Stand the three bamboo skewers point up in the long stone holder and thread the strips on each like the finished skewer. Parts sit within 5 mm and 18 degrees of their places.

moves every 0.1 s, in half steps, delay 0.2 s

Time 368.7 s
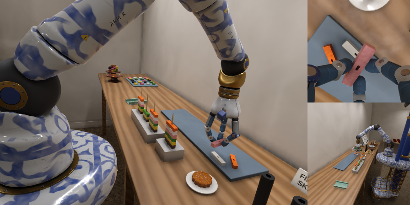C518 R553570389502600500440501580019t500482646i515509646m486509646e498464345

R420450577498452501500
R420448577500450500500m501497499
R419450579501452502500
R417454580499452503500
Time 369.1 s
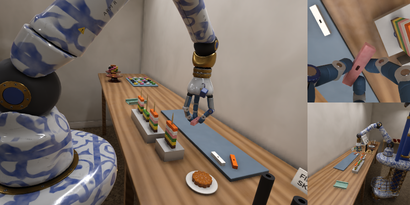C518 R536559406502600500415502553019t500482646i515509646m486509646e490458349

R417458580500452500500i497498499m503498499
R415468581500450500500
R414478583500450500500
R412490586500452500500
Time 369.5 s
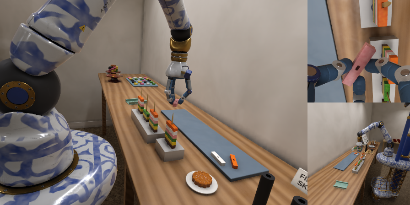C518 R517550423502600500402502518019t500482646i514509646m486509646e484456355

R412496586500452500500
R418500578501456502500
R426500571501460502500
R446500554502470499500
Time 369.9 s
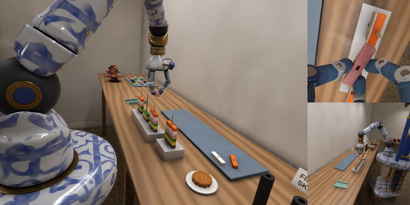C518 R498549441502600500402502483018t500482646i514509646m486509646e482459365

R465500535502480499500
R482500516
Ri498497499m502497499
hold
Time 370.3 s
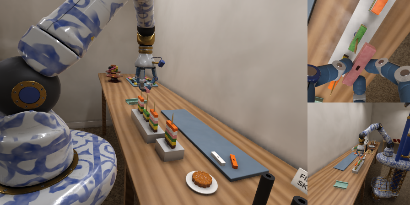C518 R489549450502600501406503467018t500482646i514509646m486509646e481462371

hold
hold
R509502497
R517504494
R517506494
